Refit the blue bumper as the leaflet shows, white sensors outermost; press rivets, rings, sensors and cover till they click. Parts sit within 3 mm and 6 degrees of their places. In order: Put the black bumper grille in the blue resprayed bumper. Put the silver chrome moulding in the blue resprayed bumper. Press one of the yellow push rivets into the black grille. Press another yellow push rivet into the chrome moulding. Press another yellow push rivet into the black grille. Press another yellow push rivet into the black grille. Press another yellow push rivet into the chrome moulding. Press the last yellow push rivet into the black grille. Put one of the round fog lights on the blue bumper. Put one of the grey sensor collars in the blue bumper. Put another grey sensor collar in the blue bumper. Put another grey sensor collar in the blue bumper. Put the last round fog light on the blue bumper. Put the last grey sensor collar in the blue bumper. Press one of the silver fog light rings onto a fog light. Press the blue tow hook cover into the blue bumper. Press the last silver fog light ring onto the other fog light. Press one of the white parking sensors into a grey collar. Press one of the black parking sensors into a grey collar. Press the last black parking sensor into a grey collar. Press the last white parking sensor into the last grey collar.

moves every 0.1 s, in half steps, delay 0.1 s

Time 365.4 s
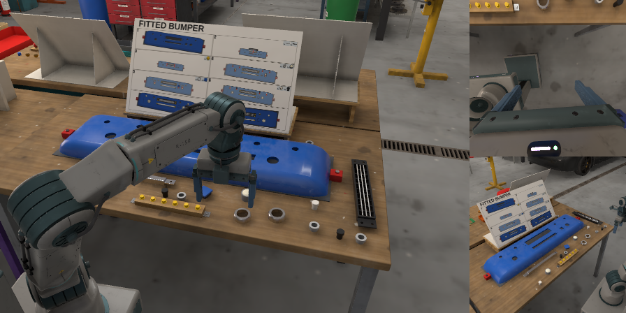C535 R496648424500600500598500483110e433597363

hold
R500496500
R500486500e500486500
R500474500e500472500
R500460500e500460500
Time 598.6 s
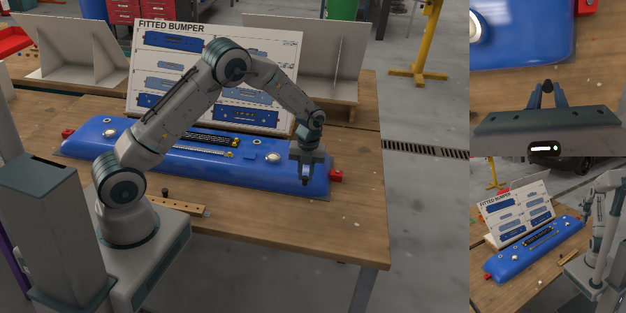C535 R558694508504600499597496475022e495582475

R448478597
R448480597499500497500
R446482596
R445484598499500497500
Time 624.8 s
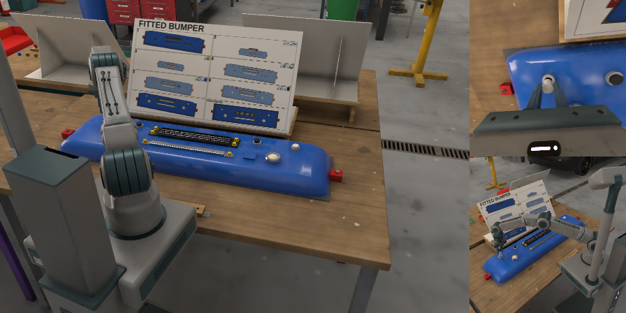C535 R368692614489599502596511475023e404611533

R500500500
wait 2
R498502499
R498506499502502501500
R498510499
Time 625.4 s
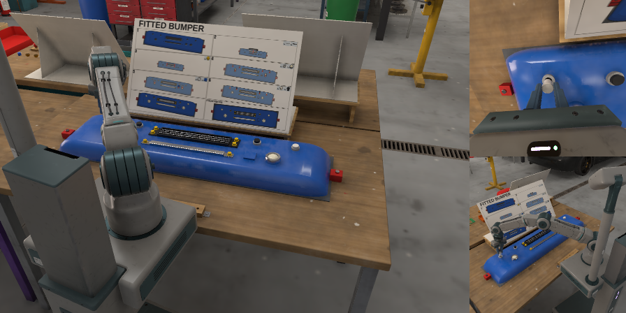C535 R368693614489599502596511475023e404612533

R501510498
R501510498
R503506499
R503502499499500497500
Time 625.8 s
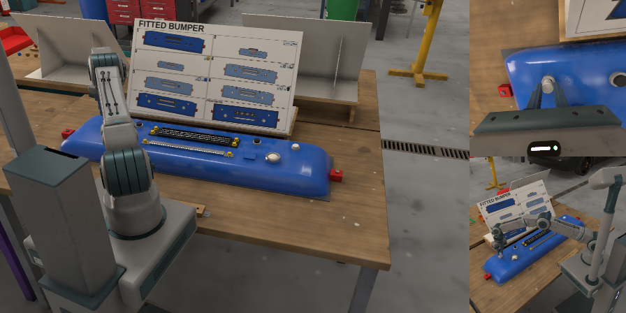C535 R368695614489599503596512474023e404612533

R500502500499500490500
R497506501497500485500
R496510500497500485500
R497510501497500489500
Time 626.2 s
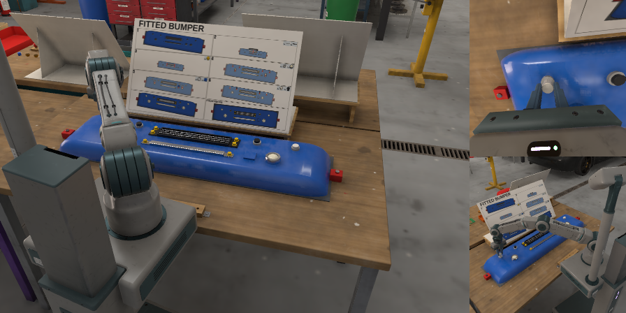C535 R367696614496600502596504474023e401615533

R500512500
R500512500
R500512500
R500510500
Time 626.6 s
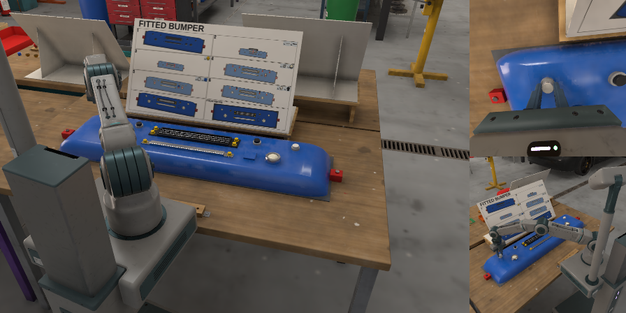C535 R367698614499600500597501474023e399620534

R500512500
R500510500
R500516500
R500520500
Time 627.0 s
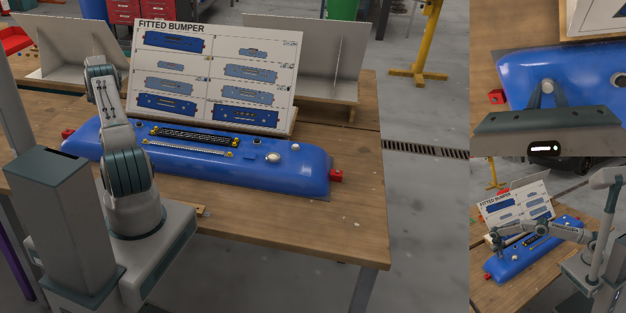C535 R367699614499600501597501474023e399621534

R500526500
R500530500
R499502502500500500500
hold
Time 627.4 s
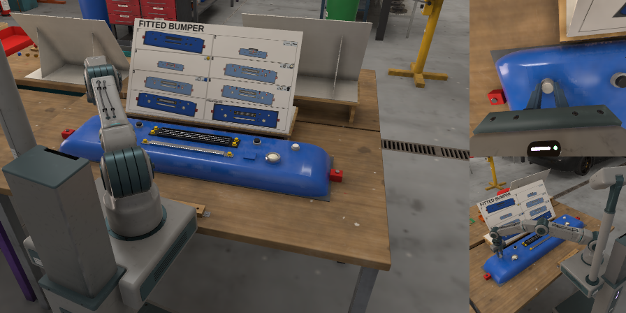C535 R367700614499600501596501474023e399621534

hold
hold
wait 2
R500500500
hold
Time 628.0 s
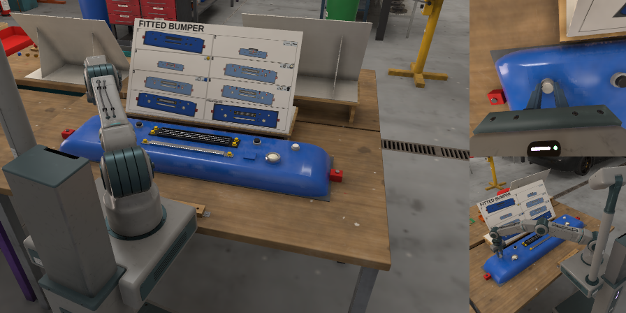C535 R367700614499600501596501474023e399621534

hold
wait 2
R500500500500500500540
R500500500500500500540
R500500500500500500540
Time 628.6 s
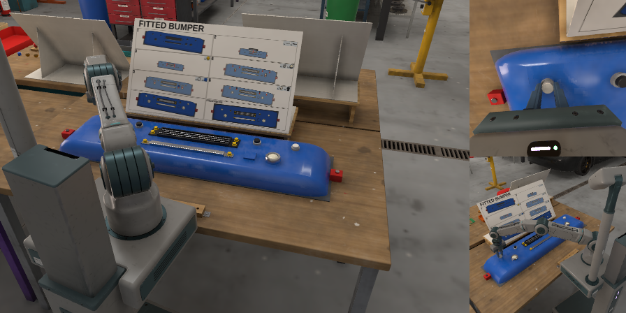C535 R367700614499600501596501474027e399620534

R500500500500500500511
hold
hold
R501496498
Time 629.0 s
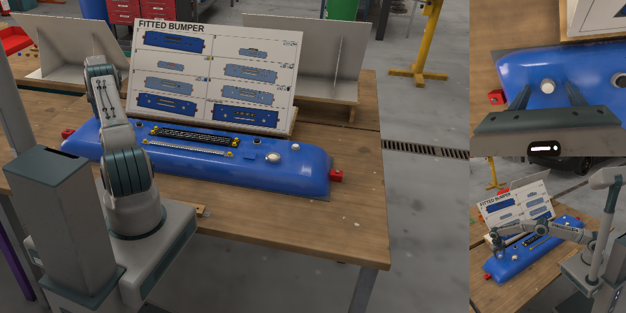C535 R367700614499600501596501474069e399621534

R500486496
R496472486
R490460465498498499500
R486450444
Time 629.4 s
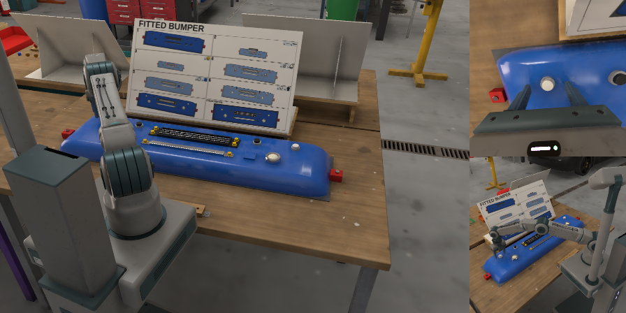C535 R367697613499600501596501474069e399617533

R481440427
R481434420
R479432419
R481438427
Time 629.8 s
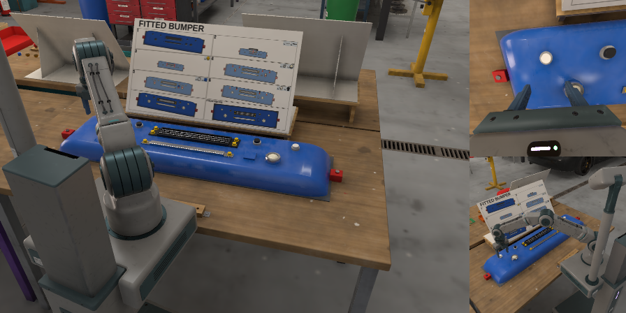C535 R363685599500600501597501475069e398597524

R484448438497500501500
R488462452
R493476468
R495486484
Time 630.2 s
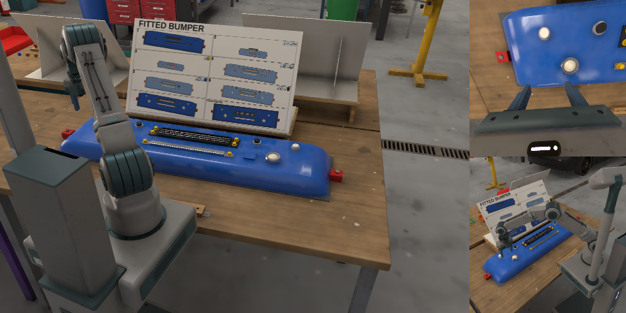C535 R360675587499600500597501475069e398584514

R498494495
hold
hold
hold
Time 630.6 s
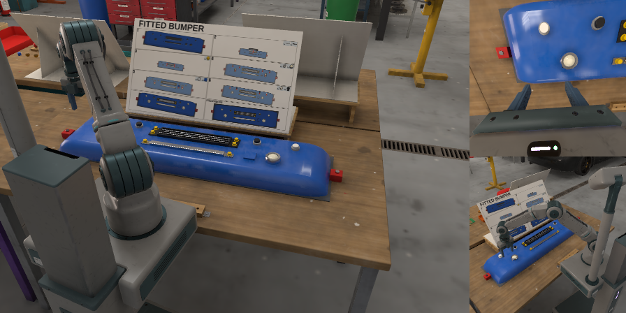C535 R359672584499600500597501475069e399582512

hold
hold
hold
hold
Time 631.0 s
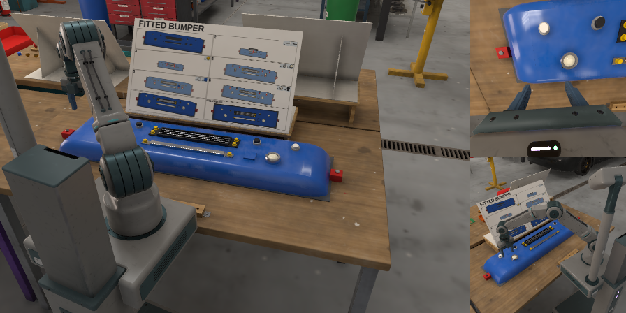C535 R359673584499600500597501475069e399582513

hold
hold
hold
hold
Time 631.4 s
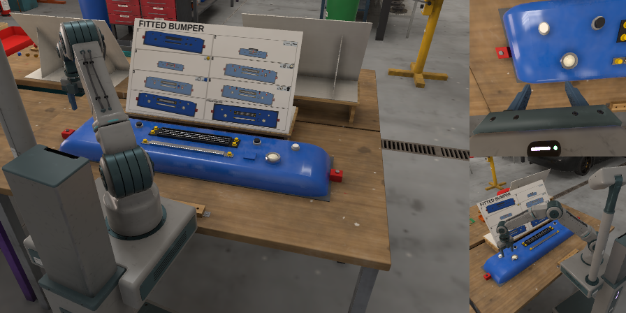C535 R359673584499600500597501475069e399582513

done
